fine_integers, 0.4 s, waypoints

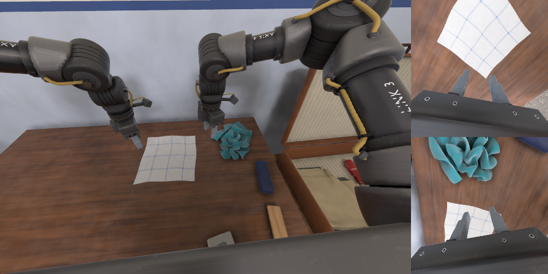R 514 -65 305, 0 0 -100, -92 -40 0, 44. L 490 218 305, 0 -1 -100, -92 -40 1, 45. Base. Head -6 49. Camera 129 -8 711, 66 -7 -75, -10 -100 0
51429,-6454,30504,-26307,17151,-15,4405,49029,21754,30473,26256,-17140,3,4458,0,0,0,-995,8513

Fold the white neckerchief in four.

51540,1358,21656,-21383,22882,-1,4405,53171,24690,21648,21452,-22906,-24,4458,-1,0,1,-991,8512
